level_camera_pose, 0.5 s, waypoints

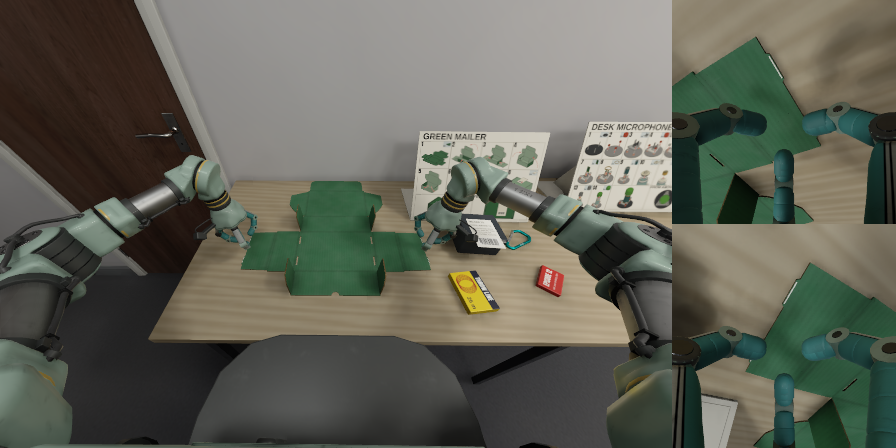R 276 530 442, -16 99 0, -99 -16 1, 33, tips 0 -25 133, 21 13 132, -21 13 132. L -279 528 447, 15 99 0, -99 15 1, 34, tips 0 26 133, 21 -12 133, -21 -12 132. Base. Head 1 45. Camera 1376, 0 71 70, 100 0 0
R569632361484599500401484501033t500500500i500500500m500500500 L430632362515599500401515501034t500500500i500500500m500500500 B500500500 E500500

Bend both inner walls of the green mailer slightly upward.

R568643361483598500402483501034 L431643362515599500401515500034t500501500m499500499
